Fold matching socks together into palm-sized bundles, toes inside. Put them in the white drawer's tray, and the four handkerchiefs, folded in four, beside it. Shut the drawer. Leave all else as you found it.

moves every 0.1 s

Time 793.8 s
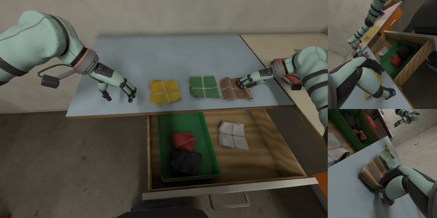C555 R593607357487597522401486502005t513533603i517549604m503550604e609569278 L467580316500600500400500502050t513492604i517429605m504429605e389549274 E495538

R498499498t502515494i500490496m501494498
Rt503519491i499487495m501493497
R498499499
Ri499487495
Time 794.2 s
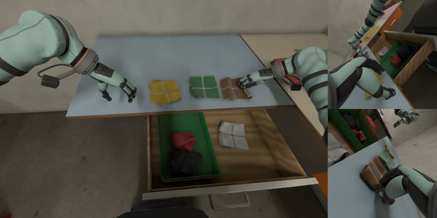C555 R592608357486596522401485502000t513535602i517547604m504548604e609569278 L467580316500600500400500502050t513492604i517429605m504429605e389549274 E495538

Rt504524487i500483492m500491496
R499499499501500501500t504525487
Rt504525486i500482491
R499499498500500500500m500490495
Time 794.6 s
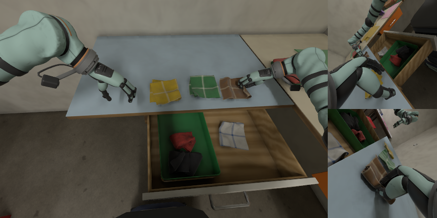C555 R592608357485596523401484502000t512535602i516547604m504548604e609570278 L467580316500600500400500502050t513492604i517429605m504429605e389549274 E495538

Rt504525486
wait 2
R500497499500500499500i500481491
R499494499500500498500
R499490499500500498500t504523488i500483492m501491496
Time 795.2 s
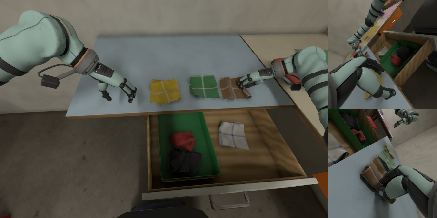C555 R592607357486596523401486502000t513535602i518547604m503548604e609569278 L467580316500600500400500502050t513492604i517429605m504429605e389549274 E495538

R499487498500500498500t502517493i499488495m501493498
R499484498500500498500t501510496i499492497m501495498
R499483498500500497500
R498482498500500497500t501511496i499491497m500495498
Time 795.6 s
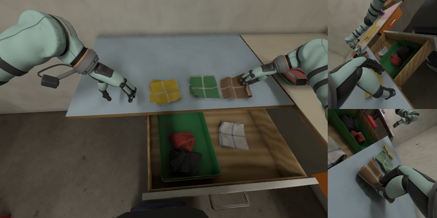C555 R592601357490597522401489502000t513535603i518547605m504548605e610566278 L467580316500600500400500502050t513492604i517429605m504429605e388549274 E495538

R496480498500500497500
R495477497500500497500
R495476496500500497500
R495476496500500497500
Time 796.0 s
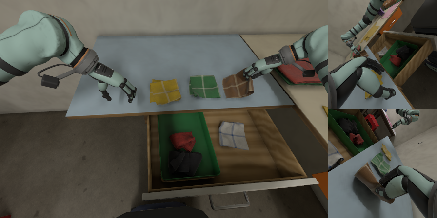C555 R590592356495597522400494502000t513534603i518547605m503547605e612562277 L467580316500600500400500502050t513492604i517429605m504429605e389549274 E495538

R496475495500499497500
R499474493500499498500
R501473490500499499500
R502474488500498499500
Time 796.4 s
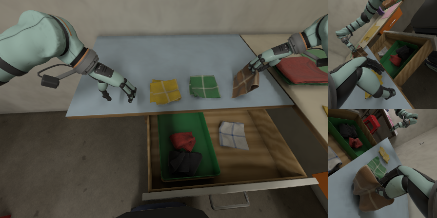C555 R590581353498597522400498501000t513534603i518547605m503547605e614557276 L467580316500600500400500502050t513492604i517429605m504429605e389549274 E495538

R502476488500498499500
R501481490500499499500
R501486493500499499500
R500492496
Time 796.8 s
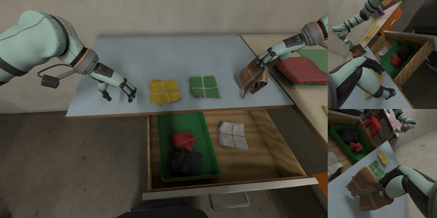C555 R591573350499597522400500499000t513534603i518547605m503547605e616552274 L467580316500600500400500502050t513492604i517429605m504429605e389549274 E495538

hold
hold
hold
hold
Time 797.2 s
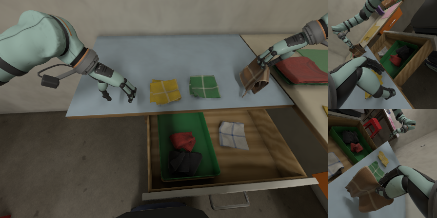C555 R591573350499597522400500498000t513534603i518547605m503547605e616552274 L467580316500600500400500502050t513492604i517429605m504429605e389549274 E495538

hold
hold
hold
hold
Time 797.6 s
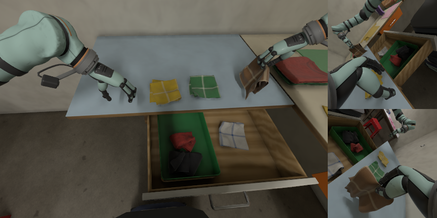C555 R591573350499598522400499498000t513534603i518547605m503547605e616552274 L467580316500600500400500502050t513492604i517429605m504429605e389549274 E495538

hold
hold
hold
hold
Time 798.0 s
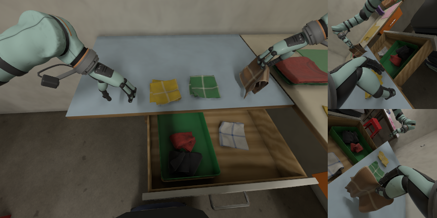C555 R591573350499598522400499498000t513534603i518547605m503547605e616552274 L467580316500600500400500502050t513492604i517429605m504429605e389549274 E495538

hold
hold
hold
hold
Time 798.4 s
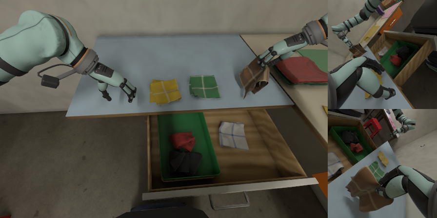C555 R591573350499598522400499498000t513534603i518547605m503547605e616552274 L467580316500600500400500502050t513492604i517429605m504429605e389549274 E495538

R501497492
R502496485
R504494477500501500500
R506493469t501515494i499489496m501494498
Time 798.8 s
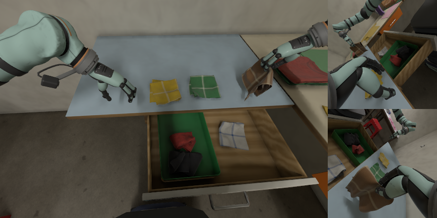C555 R592572344500597522400500499000t513534603i518547605m503547605e621551268 L467580316500600500400500502050t513492604i517429605m504429605e389549274 E495538

R508493465t502518492i499487494m501493497
R508494464500500500500t502521490i499485493m500492496
R507496466500501500500t503525487i499483491m500491495e515483466
R507498470t504527485i499481490m500490494
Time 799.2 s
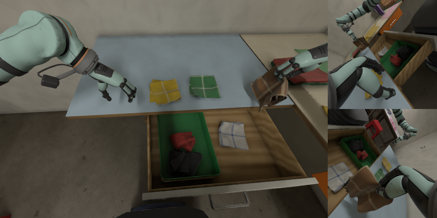C555 R595570329500597523400500500000t513534603i517546605m503547605e629545252 L467580316500600500400500502050t513492604i517429605m504429605e388549274 E495538

R506502472t504529484i500480490m501489495e509493475
R506505472e508506477
R507509472
R507512474499501500500i499479489m501489494
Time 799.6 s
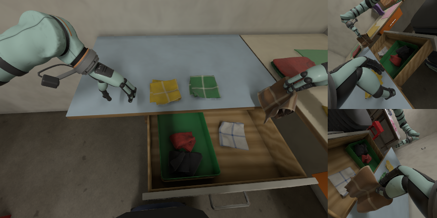C555 R598573318500597523400500501000t513534603i516547605m503547605e632546241 L467580316500600500400500502050t513492604i517429605m504429605e389550274 E495538

R507513479499501500500
R505513485
R503514492
R502515496t503527486i498481491m500489495
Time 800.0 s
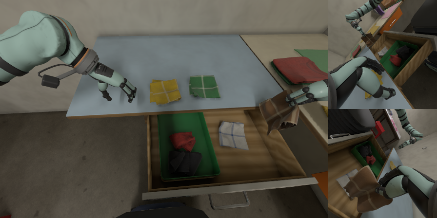C555 R601580312500597523400500502000t514534603i518546605m504547605e633553235 L467580316500600500400500502050t513492604i517429605m504429605e388550275 E495538

R501518498t502520491i499486494m500492496
R501519499t501513495i499490496m500494497
R501519499
R501518499
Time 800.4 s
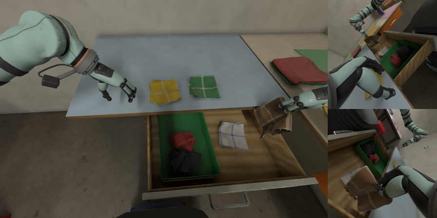C555 R601589312500597522400500501000t514534604i519546605m503547605e633558234 L467580316500600500400500502050t513492604i517429605m504429605e389550274 E495538

R500516499t501514495
R500514499
R500512499500500499500
R500510500500500498500
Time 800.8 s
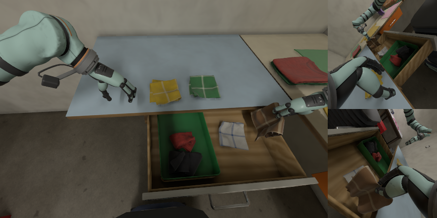C555 R602596312501597522400500501000t514534604i518546605m503547605e632562233 L467580316500600500400500502050t513492604i517429605m504429605e389550274 E495538

R500509500500500497500
R500508500500500497500
R500507500500500497500
R499507500500500497500
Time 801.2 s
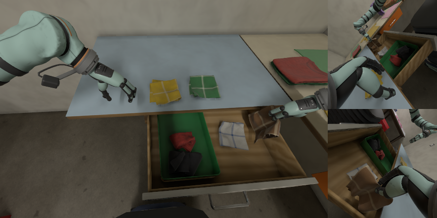C555 R602601313505597522400504501000t514534604i518546605m503547605e632564234 L467580316500600500400500502050t513492604i517429605m504429605e389550274 E495538

R499508499501500496500
R498508499501501495500
R496509499500501494500
R495509499500500492500
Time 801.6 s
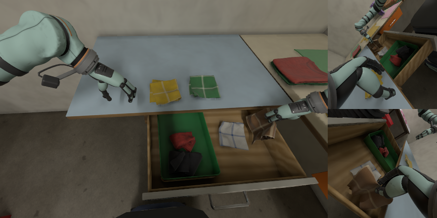C555 R602606313512597522401512502000t514534604i518546605m503547605e632565234 L467580316500600500400500502050t513492604i517429605m504429605e388550274 E495538

R493508499500500492500
R490507498500500493500
R486506498500500493500
R483506498500500494500
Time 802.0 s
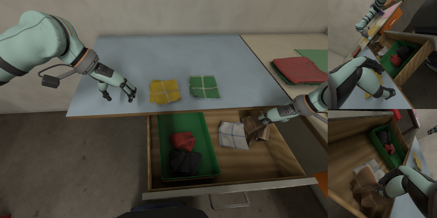C555 R598610313523595522403524502000t514534604i518546605m503547605e632564236 L467580316500600500400500502050t513492604i517429605m504429605e389550274 E495538

R482505499500500494500
R482505499500500495500
R483505498500500496500t501516493i499489495m500494497
R483505498501499496500t501515494i499490496m500494498
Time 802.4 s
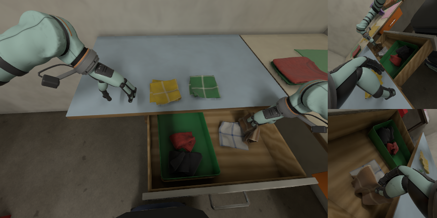C555 R591613313531593521405532502000t514534604i518546605m503547605e631564240 L467580316500600500400500502050t513492604i517429605m504429605e389549274 E495538

R483504499501499496500
R483505499500500496500
R483506498500500496500
R484507498500500495500
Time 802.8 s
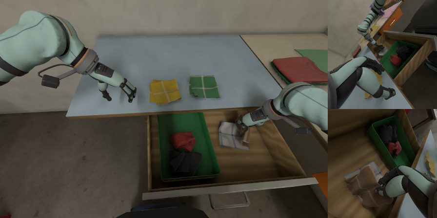C555 R584616313537590522407538502000t514533604i519546605m503546606e629566245 L467580316500600500400500502050t513492604i517429605m504429605e389549274 E495538

R484508499500500495500
R485508499500500496500
R486508498500500496500
R486509499501500497500
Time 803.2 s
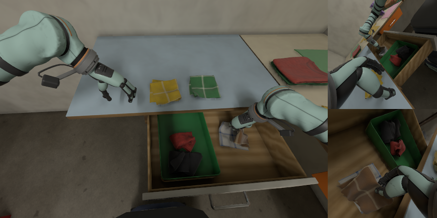C555 R577620312544587521411545501000t514533604i519546605m503546606e626570250 L467580316500600500400500502050t513492604i517429605m504429605e389549274 E495538

R487509499501500497500
R487509498500500497500
R488509499
R489509499500500498500
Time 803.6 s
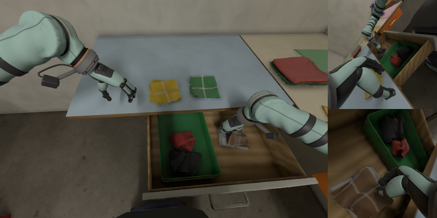C555 R572625312547585521412548502000t514533604i519546605m503546606e623575254 L467580316500600500400500502050t513492604i517429605m504429605e389549274 E495538

R490509499500500497500
R490508499500500497500
R491507499500500498500
R494505499500500498500
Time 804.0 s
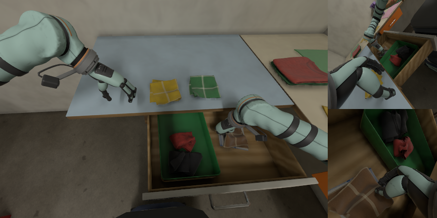C555 R568630312551583521415552502000t514533604i519546605m503546606e620579257 L467580316500600500400500502050t513492604i517429605m504429605e389549274 E495538

R496502498
hold
R500499499
hold
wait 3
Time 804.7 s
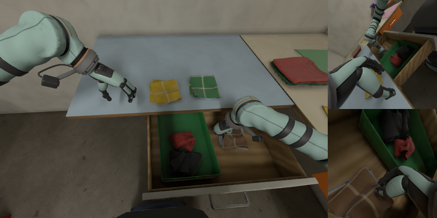C555 R567631312552583521415553502000t514533604i519546605m503546606e619580258 L467580316500600500400500502050t513492604i517429605m504429605e389549274 E495538

R501498499
hold
hold
hold
R500499500501500501500t501513495i498491497m501495498
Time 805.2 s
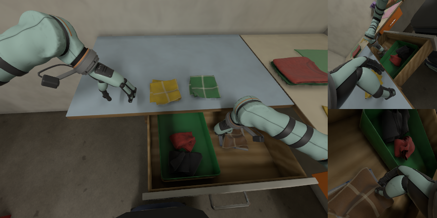C555 R567631312552583521415553502000t514533604i519546605m503546606e619580258 L467580316500600500400500502050t513492604i517429605m504429605e389549274 E495538

R500498500501500503500t500507497i499496498m501498498
R499498499500500505500t499498500i499502500m500502500
R499498499500500505500t499497500i500503500m500503500e500505495
R499498499500500506500t499493500i500506500m500506500
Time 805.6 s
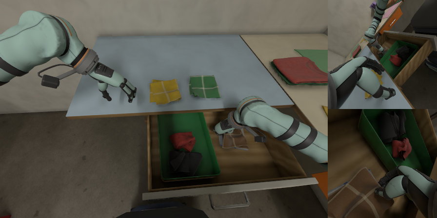C555 R567631312546586522411546502004t513531604i517548605m503548605e620581256 L467580316500600500400500502050t513492604i517429605m504429605e389549274 E495538

R499498499500500506500t499495500i500504500m500503500
R498498499500500506500t500494500i500505500m500505500
R498498499500500507500t500497500m500503500
R498498498500500507500t500495500i500504500m500505500
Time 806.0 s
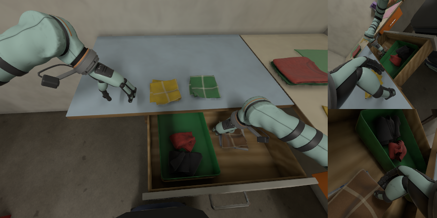C555 R566631312536591521407537502015t512526604i518553605m504553605e621581252 L467580316500600500400500502050t513492604i517429605m504429605e389549274 E495538

R498498498501500507500t500497500m500503500
R498498499501500507500t500495500i500504500m500504500
R498498499500500507500t500497500
R497498499500500508500t500497500i500503500m500503500
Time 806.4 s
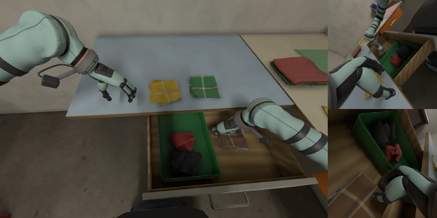C555 R565630312526594522404526502024t512521604i518557605m504557605e622582249 L467580316500600500400500502050t513492604i517429605m504429605e389550274 E495538

R497497499500500508500t500498500i500502500
R496496499500500508500m500502500
R496495499501500509500i500501500
R497495498500500509500i500501500
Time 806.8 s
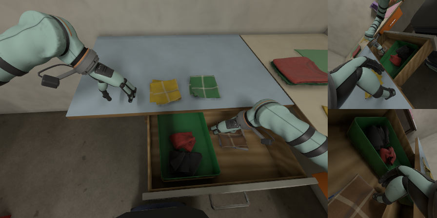C555 R563629312513597522401513502027t512520604i518559605m503559605e622584246 L467580316500600500400500502050t513492604i517429605m504429605e389549274 E495538

R498493498500500508500
R500489499500500506500
R500484499500500505500
R501479498500500505500
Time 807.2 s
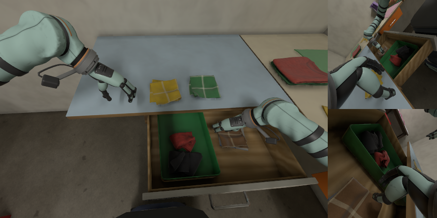C555 R562624312504597522400504502027t512520604i518560605m503560605e623583244 L467580316500600500400500502050t513492604i517429605m504429605e389550274 E495538

R501476498500500504500e504494499
R502474499500500504500
R504472499500500503500
R508469500500500502500
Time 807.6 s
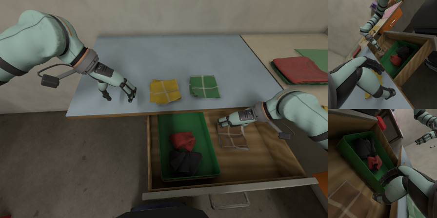C555 R564612312499597522400499502027t512520604i518560605m503560605e626578243 L467580316500600500400500502050t513492604i517429605m504429605e389549274 E495538

R511467501500500502500
R511468502500500502500
R510470503500500502500t500499500i500501500m500501500
R505474507499499502500
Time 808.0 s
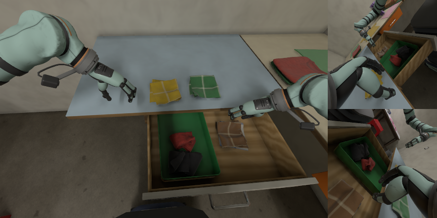C555 R568599313496597522400495502028t512520604i518560605m503560605e629569243 L467580316500600500400500502050t513492604i517429605m504429605e389549274 E495538

R500479511498498502500t501498500m500502500
R496482521497497502500i500501500m500501500
R493484529497496502500t500497500i500502500m500502500
R490485534496496502500m500501500
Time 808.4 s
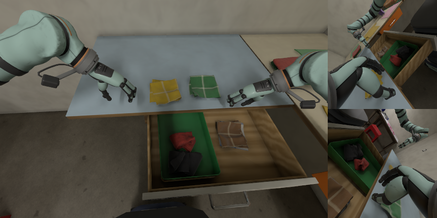C555 R566592324492598517400492497032t513517604i518561605m503562605e626565254 L467580316500600500400500502050t513492604i517429605m504429605e389549274 E495538

R489487535496497502500i500502500m500502500
R490490528497497502500
R493493518498498501500
R496495508
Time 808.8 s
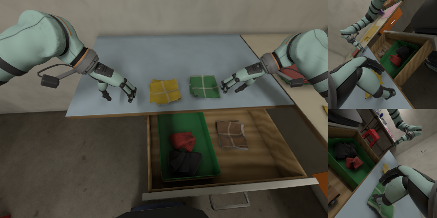C555 R563589335489599511401489493034t512516604i518563605m503563605e618565268 L467580316500600500400500502050t513492604i517429605m504429605e389549274 E495538

hold
R500499499501500500500
R500499499
R499499500500500500500
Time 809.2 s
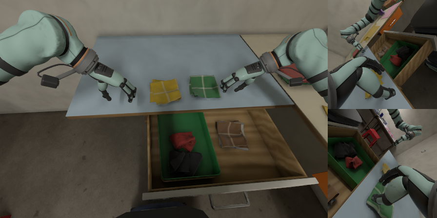C555 R563589335489599512401490493034t512516604i518563605m503563605e618565269 L467580316500600500400500502050t513492604i517429605m504429605e389549274 E495538

R498501507499500500500
R497503516499499500500
R496505527499499501500i500499500m500499500
R494508535498499501500i500500501
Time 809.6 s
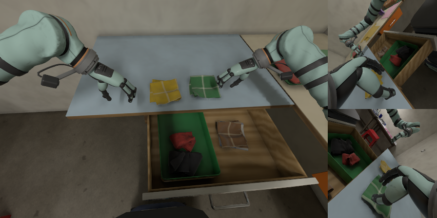C555 R561591345487599509401488492034t512516604i518563605m503563605e612566276 L467580316500600500400500502050t513492604i517429605m504429605e389549274 E495538

R493510537498499500500t501504500i500497500m500498500
R493511533t500501500i500499500m500499500
R495510521500500499500
R498509510500500499500
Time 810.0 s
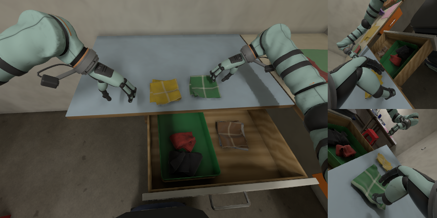C555 R559597357487599506401488491031t513518604i518561605m503562605e599566287 L467580316500600500400500502050t513492604i517429605m504429605e389549274 E495538

R499510503500500500500
R499512500
R500512499
R500512498
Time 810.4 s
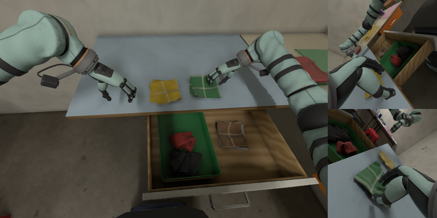C555 R559603357487599505401487491032t513517604i518562605m503562605e597568288 L467580316500600500400500502050t513492604i517429605m504429605e389549274 E495538

R500511498
R500509499
R500506499
R500503498
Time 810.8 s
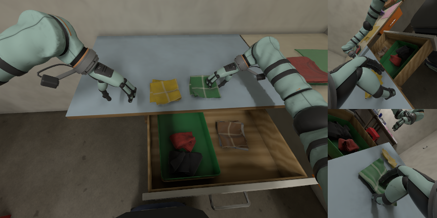C555 R559607358487599506401487491032t513517604i518562605m503562605e596570288 L467580316500600500400500502050t513492604i517429605m504429605e389549274 E495538

hold
hold
Rt501499501
R499500499
Rt501501501i500499500m500499500
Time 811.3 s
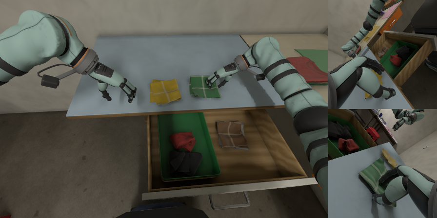C555 R559607358487599506401488491032t512517605i518562605m503562605e596570288 L467580316500600500400500502050t513492604i517429605m504429605e389549274 E495538

Rt501504499i500496499m500498499
R499501499t501511498i500492499m500496499
Rt502517496i500489498m500494499
R498501498t502519495i500489497m500494499
